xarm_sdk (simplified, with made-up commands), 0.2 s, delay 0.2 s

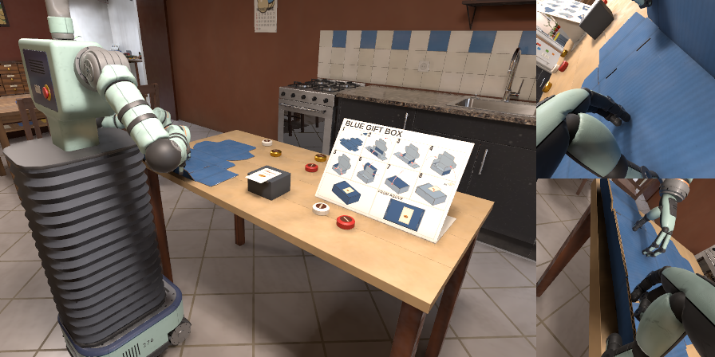R 270 -167 38, 1 0 -100, 62 78 1, 28, tips 13 11 90, 13 68 91, 5 36 62. L 394 36 14, 1 -1 -100, -27 96 -2, 65, tips 12 1 104, 18 -74 106, 3 -79 105. Base. Camera -391 -1217 545, 68 61 -41, 67 -74 1
right.set_servo_cartesian([269.9, -167.0, 37.5, 179.6, 0.5, 141.5])
right.set_gripper_position(297)
right.move_thumb(12.8, 11.3, 90.4)
right.move_index(13.0, 67.7, 91.0)
right.move_middle(4.9, 36.4, 62.5)
left.set_servo_cartesian([394.5, 35.8, 14.2, -179.1, 0.1, -164.2])
left.set_gripper_position(682)
left.move_thumb(11.7, 0.8, 104.2)
left.move_index(17.6, -73.9, 105.6)
left.move_middle(3.3, -79.2, 104.9)
base.move(0.0, 0.0, 0.0)

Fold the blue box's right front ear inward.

right.set_servo_cartesian([278.1, -163.2, 42.5, 179.6, 0.2, 158.5])
right.set_gripper_position(299)
right.move_thumb(12.6, 11.4, 90.0)
right.move_index(13.2, 68.4, 91.3)
right.move_middle(4.9, 36.4, 62.8)
left.set_servo_cartesian([394.0, 36.4, 4.6, -179.1, 0.0, -164.2])
left.set_gripper_position(716)
left.move_thumb(12.7, 0.8, 105.1)
left.move_index(17.6, -79.8, 105.4)
left.move_middle(3.3, -79.1, 104.9)
